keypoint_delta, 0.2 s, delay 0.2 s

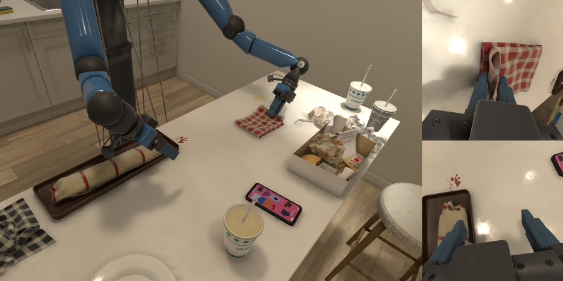R -95 514 598, 47 78 40, 72 -8 -69, 94. L 318 614 976, -41 79 -46, -63 -61 -48, 20. Base. Camera 1560, 6 63 78, 100 -9 0

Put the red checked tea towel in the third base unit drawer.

L507487509525526515530516520 B500500500
